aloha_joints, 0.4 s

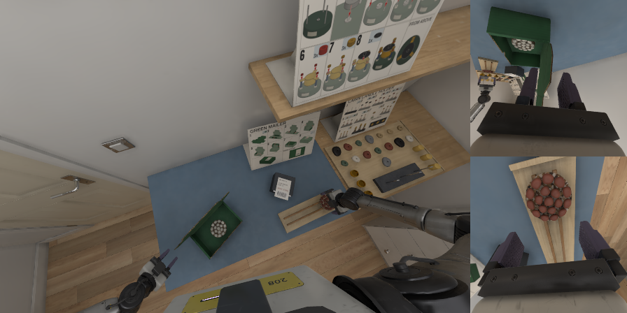R joints -6 72 -58 90 53 -31 -70, 187 -525 105, 0 0 -100, -98 -19 0, 94. L joints -9 74 -81 122 -58 -30 82, 115 292 200, 45 -44 -78, 77 63 9, 36. Torso joints 751. Base. Head -12 69. Camera 215 -11 974, 36 -7 -93, -20 -98 0
[-0.151, 1.296, -1.406, 2.128, -1.004, -0.520, 1.425, 0.38, -0.103, 1.252, -1.009, 1.573, 0.924, -0.547, -1.223, 1.00, 0.751, 0.000, 0.000, 0.000, -0.201, 1.200]

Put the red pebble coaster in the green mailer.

[-0.150, 1.296, -1.406, 2.128, -1.004, -0.520, 1.424, 0.38, -0.059, 1.205, -1.044, 1.406, 1.090, -0.487, -1.429, 1.00, 0.751, 0.000, 0.000, 0.000, -0.202, 1.200]
